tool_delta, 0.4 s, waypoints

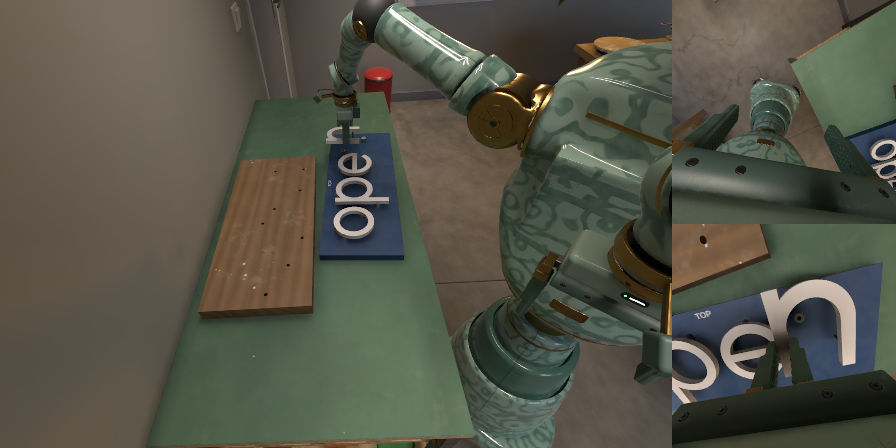R -2 593 945, -1 100 -1, 5 1 100, 15. L 251 364 161, 0 100 0, -75 0 66, 110. Base. Camera 698, -4 73 69, 100 6 0

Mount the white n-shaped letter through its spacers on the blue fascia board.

R466525508496499500485 L500500500 B500500500
